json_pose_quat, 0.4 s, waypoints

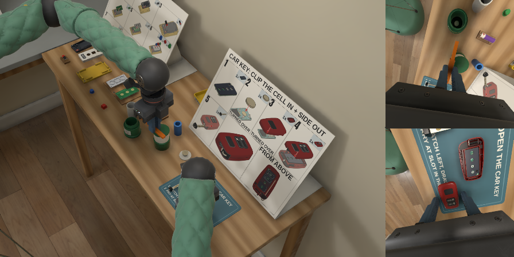R 712 -244 15, 0 0 -100, 98 18 0, 54. L 706 34 113, -3 1 -100, 94 33 -3, 11. Base. Camera 423 -793 1116, 29 58 -76, 90 -43 1
{"right": {"position": [0.712, -0.244, 0.015], "rotation": [0.000, 0.641, 0.768, 0.000], "gripper": 0.054}, "left": {"position": [0.706, 0.034, 0.113], "rotation": [0.015, -0.578, -0.816, 0.005], "gripper": 0.011}, "base": [0.000, 0.000, 0.000]}

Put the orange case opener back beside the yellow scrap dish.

{"right": {"position": [0.712, -0.244, 0.016], "rotation": [0.001, 0.641, 0.768, 0.001]}, "left": {"position": [0.729, 0.078, 0.120], "rotation": [0.016, -0.255, -0.967, -0.006], "gripper": 0.007}}
